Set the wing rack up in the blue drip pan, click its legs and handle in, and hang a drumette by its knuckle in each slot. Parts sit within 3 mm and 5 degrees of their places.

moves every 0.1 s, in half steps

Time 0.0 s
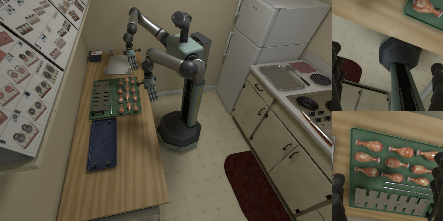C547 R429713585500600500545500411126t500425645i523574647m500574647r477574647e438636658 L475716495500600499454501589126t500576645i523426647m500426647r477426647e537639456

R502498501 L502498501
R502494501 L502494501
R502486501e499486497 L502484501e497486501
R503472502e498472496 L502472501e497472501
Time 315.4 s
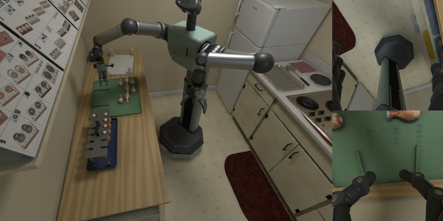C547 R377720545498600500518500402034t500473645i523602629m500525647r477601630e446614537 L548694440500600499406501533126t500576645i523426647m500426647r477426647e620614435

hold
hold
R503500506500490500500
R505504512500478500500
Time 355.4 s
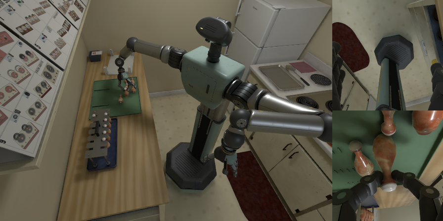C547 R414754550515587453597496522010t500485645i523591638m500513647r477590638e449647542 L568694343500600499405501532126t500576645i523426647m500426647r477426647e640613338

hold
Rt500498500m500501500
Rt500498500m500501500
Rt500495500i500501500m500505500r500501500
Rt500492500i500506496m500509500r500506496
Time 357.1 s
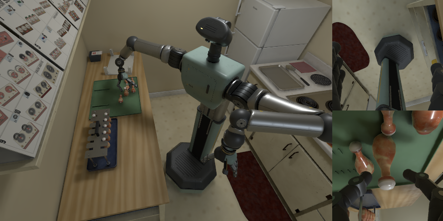C547 R414754550513588454598495518046t500467645i523603629m500531647r477603629e449645542 L568694343500600499405501532126t500576645i523426647m500426647r477426647e640613338

R506496497514540492500
R505494496520562489500
R505492496527580485500
R505490496530588485500e474440416
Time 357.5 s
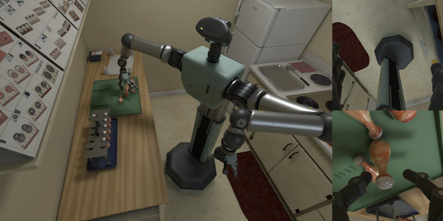C547 R414753549500594465594487467046t500467645i523603629m500531647r477603629e444635531 L568694343500600499405501532126t500576645i523426647m500426647r477426647e640613338

R505488496532590484500
R505488496532590484500
R503488495530588485500
R504488498530584485500
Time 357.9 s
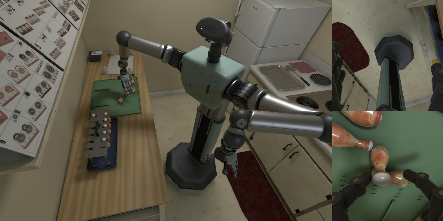C547 R414751549494599489551493414046t500467645i523603629m500531647r477603629e441624515 L568694343500600499405501533126t500576645i523426647m500426647r477426647e640613338

R502490497524572486500
R502492497518552489500
R503494499510528494500
R502496501505510499500
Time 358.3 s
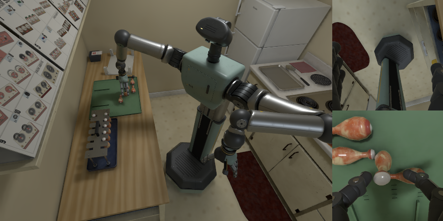C547 R414750549498600501519501402046t500467645i523603629m500531647r477603629e441620507 L568694343500600499405501533126t500576645i523426647m500426647r477426647e640613338

hold
hold
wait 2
R501498498
hold
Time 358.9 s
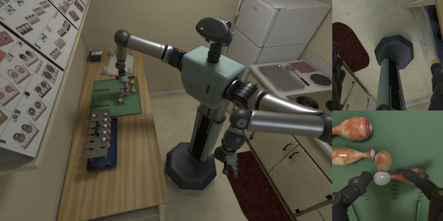C547 R414750548498600501519502402046t500467645i523603629m500531647r477603629e441619506 L568694343500600499405501532126t500576645i523426647m500426647r477426647e640613338

hold
hold
R500500504t500504500m500496500
R498500508498500499500t500508500m500492500
R499500509t500511500m500489500
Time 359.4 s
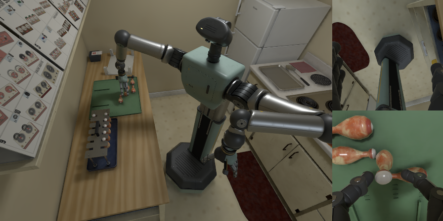C547 R413750549499600501520501402037t500472645i523603629m500526647r477603629e441620507 L568694343500600499405501532126t500576645i523426647m500426647r477426647e640613338

R499500509t500512500m500489500
R500500507500502500500t500504499i500499501m500495499r500499501
Rt500502500i500500501m500499500r500500501
R503498499t500503500m500497500
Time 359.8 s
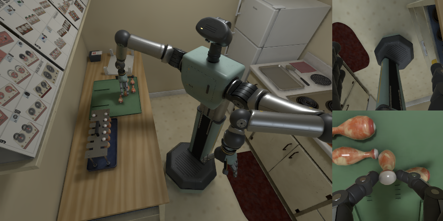C547 R413750551499600501519501402024t500478645i523603629m500519647r477603629e441621508 L568694343500600499405501532126t500576645i523426647m500426647r477426647e640613338

Rt500504499m500495499
Rt500507498i500497502m500490497r500497502
Rt500509497i500495504m500487495r500495504
Ri500493506r500493506
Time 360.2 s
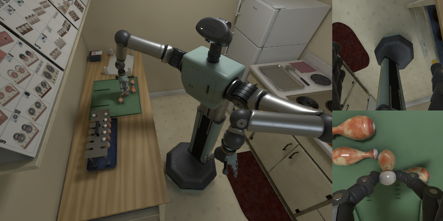C547 R413750550499600501519501402019t500480645i523596635m500517646r477596635e441621508 L568694343500600499405501532126t500576645i523426647m500426647r477426647e640613338

Rt500509497i500494505m500487495r500494505
Ri500496503r500496503
Ri500496502r500496503
R502494501
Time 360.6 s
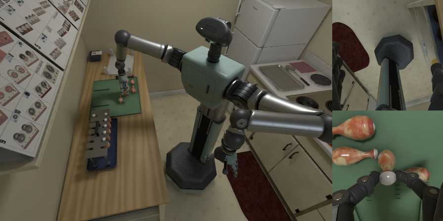C547 R413750550499600501519501402019t500481645i523589640m500517646r477591639e441621508 L568694343500600499405501532126t500576645i523426647m500426647r477426647e640613338

R502482501
R503464499
R501438498
R501422491
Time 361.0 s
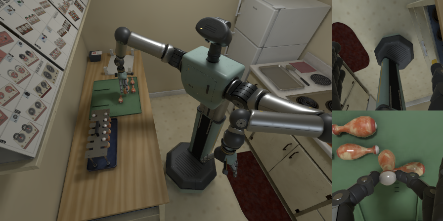C547 R412741550499600501519501402019t500481645i523585643m500517646r477589640e442615506 L568694343500600499405501532126t500576645i523426647m500426647r477426647e640613338

R491438460
R478464425
R470484407500500500500
R470492400
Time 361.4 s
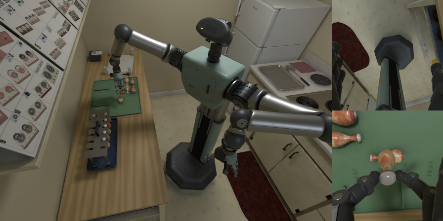C547 R407734534498600501518501402019t500481645i523585643m500517646r477589640e445608496 L568694343500600499405501532126t500576645i523426647m500426647r477426647e640613338

R470494400499500502500
R471492402
R469492401499502502500
R469492401e509494459
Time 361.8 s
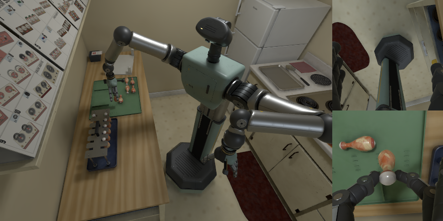C547 R400732512497600500517501402019t500481645i523585643m500517646r477589640e447605484 L568694343500600499405501533126t500576645i523426647m500426647r477426647e640613338

R469492401e510502450
R468492403499500502500e509520429
R469494406499502502500e510532418
R472494412499502502500e512536424
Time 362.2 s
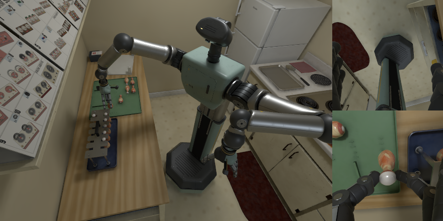C547 R392731490496600500517501401019t500481645i523585643m500517646r477589640e449609470 L568694343500600499405501532126t500576645i523426647m500426647r477426647e640613338

R479496432e509534440
R487496458e506526462
R496496484
R501498498
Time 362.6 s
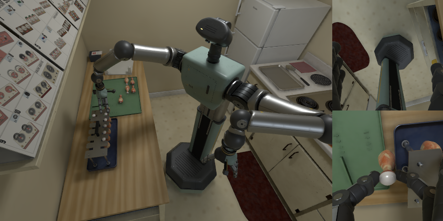C547 R390731482496600500517500401019t500481645i523585643m500517646r477589640e451614461 L568694343500600499405501532126t500576645i523426647m500426647r477426647e640614338

hold
hold
hold
hold
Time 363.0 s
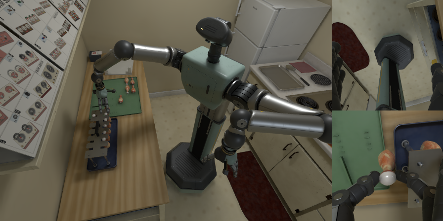C547 R390731482496600499517500401019t500481645i523585643m500517646r477589640e451614461 L568694343500600499405501532126t500576645i523426647m500426647r477426647e640613338

R485498498499500502500
R463498497500500504500e489524503
R439498493499500506500e482538508
R423498490499500506500e475540523
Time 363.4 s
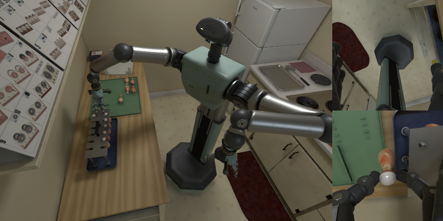C547 R380730480493600499517500401019t500481645i523585643m500517646r477589640e448618462 L568694343500600499405500532126t500576645i523426647m500426647r477426647e640614338

R411496490499500509500e469552530
R410498488499500509500e471556534
R415498479499500509500e470562540
R428496468498498508500e475566536
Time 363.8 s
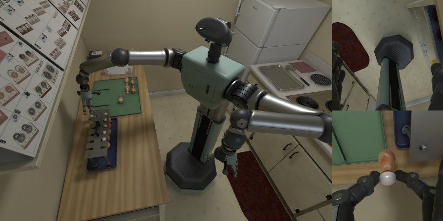C547 R361730476488599499517501401019t500481645i523584643m500517646r477589640e442629470 L568694343500600499405501533126t500576645i523426647m500426647r477426647e640614338

R460498449e488550509
R496500435
R513498425
R518496425
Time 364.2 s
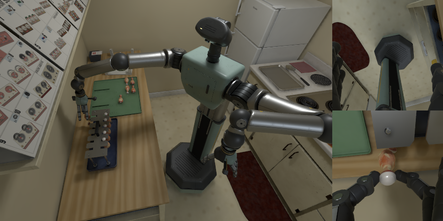C547 R359731462487599498518501402019t500481645i523584643m500517646r477589640e442635468 L568694343500600499405501532126t500576645i523426647m500426647r477426647e640613338

R518496428501500503500
R516498431
R515500430
R514500435
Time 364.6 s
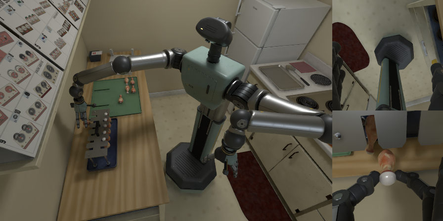C547 R362731446486599499518501402019t500481645i523584643m500517646r477589640e445635460 L568694343500600499405501533126t500576645i523426647m500426647r477426647e640613338

R513500445
R510498458
R507498479
hold
